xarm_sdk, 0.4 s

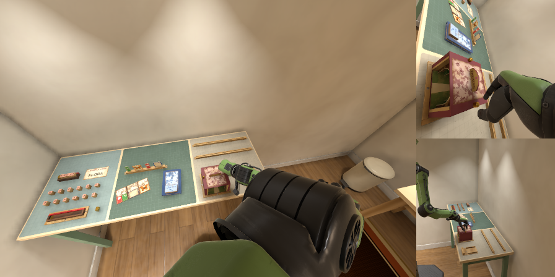R 332 -410 139, 11 -41 -91, 98 20 2, 14, tips 15 26 124, 16 68 126, 6 44 74, -10 40 66. Base. Head -43 49. Camera 107 -54 886, 48 -45 -76, -68 -73 0
arm.set_servo_cartesian([331.7, -410.3, 139.2, 178.5, 25.0, 101.2])
arm.set_gripper_position(126)
arm.move_thumb(15.3, 26.4, 124.3)
arm.move_index(15.5, 67.6, 125.7)
arm.move_middle(6.4, 43.7, 74.3)
arm.move_ring(-10.0, 40.4, 65.9)
base.move(0.0, 0.0, 0.0)
head.move(-43.2, 49.1)

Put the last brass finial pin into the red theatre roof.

arm.set_servo_cartesian([283.6, -417.8, 175.2, 185.7, 23.2, 99.9])
arm.set_gripper_position(149)
arm.move_thumb(15.3, 24.6, 124.3)
arm.move_index(15.5, 69.3, 125.7)
arm.move_middle(6.3, 43.8, 74.5)
arm.move_ring(-10.0, 40.4, 65.3)
